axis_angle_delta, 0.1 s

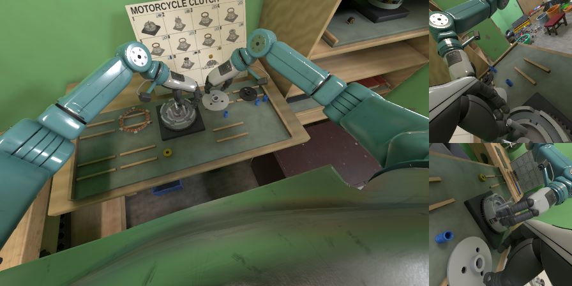R 551 -158 78, 34 6 -94, -1 100 6, 25, tips 15 19 124, 15 75 125, 6 43 74. L 509 -49 80, -1 -4 -100, 1 100 -4, 11, tips 15 -34 124, 24 -60 125, 6 -60 125. Base. Camera 113 -19 530, 44 -14 -89, -29 -96 0

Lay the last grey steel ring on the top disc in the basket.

right gripper: 2.6; thumb: 0.0 0.0 0.1; index: 0.0 -0.1 0.0; middle: 0.0 0.0 0.1
left position: 0.0 0.0 0.0; gripper: 1.7; thumb: 0.0 0.4 0.0; index: 0.0 -0.2 0.0; middle: 0.0 -0.2 0.0
base: 0.0 0.0 0.0
